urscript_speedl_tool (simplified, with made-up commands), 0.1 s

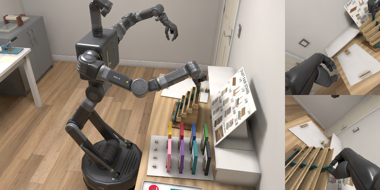R 333 878 1353, 26 97 2, 32 -11 94, 0, tips 15 39 124, 17 53 126, 7 45 62, -10 43 56, -22 42 51. L 200 768 1832, 0 100 -1, -96 0 27, 16, tips 15 -31 124, 24 -62 126, 6 -63 125, -10 -40 66, -21 -39 60. Base. Camera 1128, -1 57 82, 100 1 0

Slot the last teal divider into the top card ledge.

right: speedl(in_tool([0.006, 0.002, 0.016, 0.00, 0.00, 0.00]), a=5)
right: rq_move(255)
right: set_thumb([0.000, 0.000, 0.000])
right: set_index([0.000, 0.000, 0.000])
right: set_middle([0.000, 0.000, 0.000])
right: set_ring([0.000, 0.000, 0.000])
right: set_little([0.000, 0.000, 0.000])
left: speedl(in_tool([0.000, 0.000, 0.000, 0.00, 0.00, 0.00]), a=5)
left: rq_move(213)
left: set_thumb([0.000, 0.000, 0.000])
left: set_index([0.000, 0.000, 0.000])
left: set_middle([0.000, 0.000, 0.000])
left: set_ring([0.000, 0.000, 0.000])
left: set_little([0.000, 0.000, 0.000])
set_base([0.000, 0.000, 0.00])
